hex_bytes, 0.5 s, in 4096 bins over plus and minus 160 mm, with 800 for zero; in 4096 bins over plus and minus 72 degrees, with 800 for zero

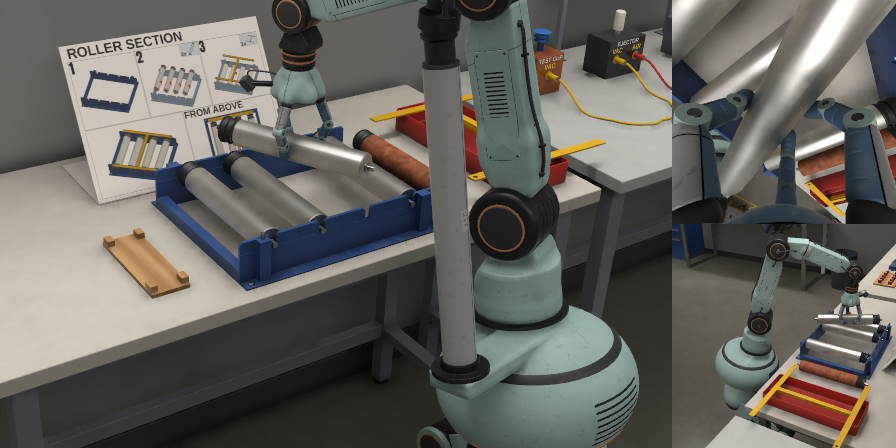R -38 802 1753, 0 100 0, 48 0 88, 47, tips 0 -42 147, 20 18 144, -20 18 144. Base. Camera 953, 2 48 88, 100 -4 0

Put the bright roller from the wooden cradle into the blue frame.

6F4A9393F8017FFAB6C4E8008008007DB82B80A80E81E7FF800800800
